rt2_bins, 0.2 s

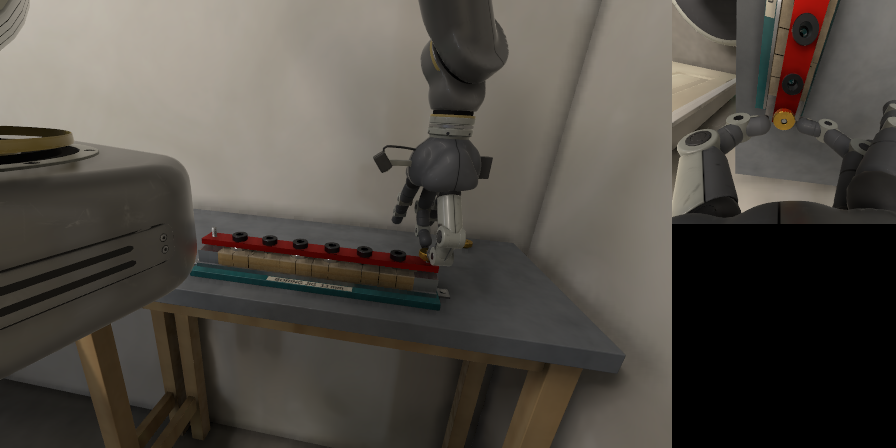R 479 -204 74, 0 0 -100, 89 45 0, 32, tips 0 -29 158, 30 124 157, 0 26 160, -30 123 159. Base. Camera 15 -262 268, 85 41 -33, 45 -89 5

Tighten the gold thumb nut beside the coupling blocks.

0 127 128 128 128 128 211 202 128 128 128 128 128 128 128 128 128 128 128 128 128 128 128
